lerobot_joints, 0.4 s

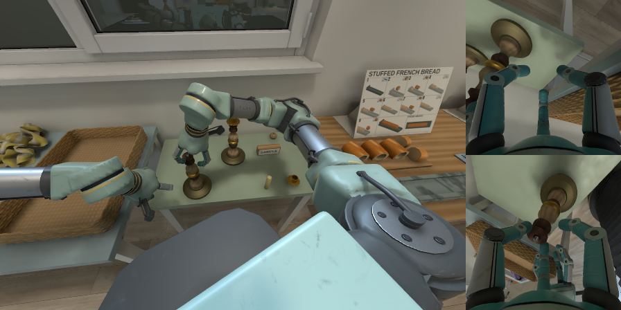R joints 76 32 -67 121 -148 118 67, 477 -81 910, 28 20 -94, -89 43 -18, 46, tips 0 -30 147, 32 18 147, -23 15 147. L joints 102 27 -115 129 -143 76 -150, 455 56 852, 40 -19 -90, -41 84 -36, 50, tips 0 33 147, 29 -17 147, -29 -16 147. Torso joints 285. Base. Head -29 48. Camera 95 -38 1318, 59 -32 -74, -48 -88 0
{"right_j1.pos": 76.0, "right_j2.pos": 32.3, "right_j3.pos": -66.7, "right_j4.pos": 121.1, "right_j5.pos": -148.1, "right_j6.pos": 118.1, "right_j7.pos": 67.0, "right_grip.pos": 33, "right_thumb_x.pos": 0.0, "right_thumb_y.pos": -29.7, "right_thumb_z.pos": 146.8, "right_index_x.pos": 31.6, "right_index_y.pos": 18.1, "right_index_z.pos": 146.7, "right_middle_x.pos": -22.6, "right_middle_y.pos": 15.2, "right_middle_z.pos": 147.3, "left_j1.pos": 102.4, "left_j2.pos": 27.4, "left_j3.pos": -114.7, "left_j4.pos": 129.2, "left_j5.pos": -143.0, "left_j6.pos": 75.5, "left_j7.pos": -150.2, "left_grip.pos": 35, "left_thumb_x.pos": 0.0, "left_thumb_y.pos": 33.3, "left_thumb_z.pos": 146.7, "left_index_x.pos": 28.5, "left_index_y.pos": -16.9, "left_index_z.pos": 146.9, "left_middle_x.pos": -28.5, "left_middle_y.pos": -16.3, "left_middle_z.pos": 146.8, "t1.pos": 284.8, "forward.pos": 0.0, "left.pos": 0.0, "turn_left.pos": 0.0, "pan.pos": -28.7, "tilt.pos": 47.8}

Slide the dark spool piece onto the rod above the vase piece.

{"right_j1.pos": 76.2, "right_j2.pos": 32.4, "right_j3.pos": -66.6, "right_j4.pos": 121.2, "right_j5.pos": -147.9, "right_j6.pos": 118.2, "right_j7.pos": 66.9, "right_grip.pos": 39, "right_thumb_x.pos": 0.0, "right_thumb_y.pos": -34.7, "right_thumb_z.pos": 146.8, "right_index_x.pos": 37.2, "right_index_y.pos": 21.2, "right_index_z.pos": 146.7, "right_middle_x.pos": -27.4, "right_middle_y.pos": 17.7, "right_middle_z.pos": 147.3, "left_j1.pos": 102.4, "left_j2.pos": 27.4, "left_j3.pos": -114.7, "left_j4.pos": 129.2, "left_j5.pos": -143.0, "left_j6.pos": 75.5, "left_j7.pos": -150.2, "left_grip.pos": 35, "left_thumb_x.pos": 0.0, "left_thumb_y.pos": 33.8, "left_thumb_z.pos": 146.8, "left_index_x.pos": 29.1, "left_index_y.pos": -17.7, "left_index_z.pos": 146.7, "left_middle_x.pos": -28.9, "left_middle_y.pos": -16.5, "left_middle_z.pos": 146.8, "t1.pos": 284.8, "forward.pos": 0.1, "left.pos": 0.1, "turn_left.pos": 0.0, "pan.pos": -28.6, "tilt.pos": 47.8}
